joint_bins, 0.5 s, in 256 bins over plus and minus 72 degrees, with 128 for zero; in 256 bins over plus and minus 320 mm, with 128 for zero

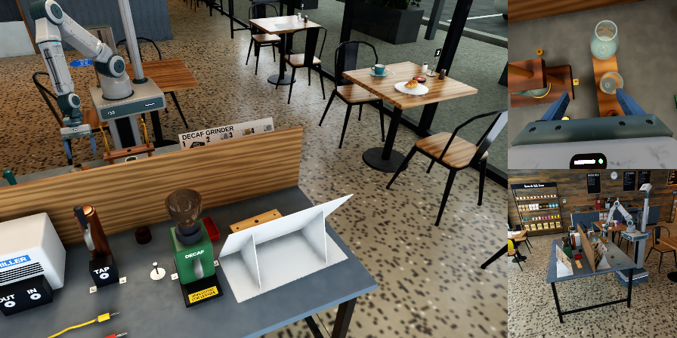R joints 56 37 23 127 3 -5 148, 474 -244 167, 44 -7 -90, -17 -98 -1, 89. Torso joints 606. Base. Camera 1895 -177 949, -71 39 -58, 48 88 -1

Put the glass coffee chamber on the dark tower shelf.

124 138 120 117 138 122 132 206 128 128 128 128
